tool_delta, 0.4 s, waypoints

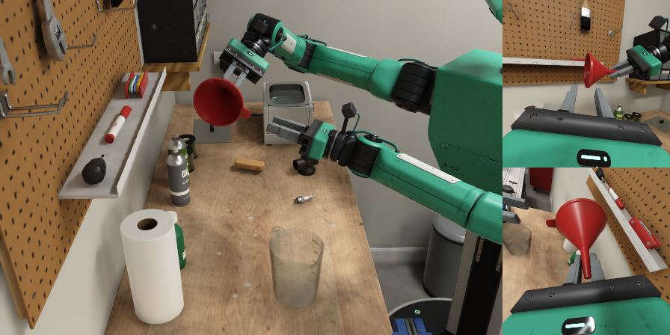R -74 508 1227, -47 45 -76, -80 -58 15, 17. L 39 536 1089, -92 -22 33, 30 14 94, 34. Camera 906, -1 51 86, 100 3 0

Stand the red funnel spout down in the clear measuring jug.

R512500488496505511484 L511507512511507497500
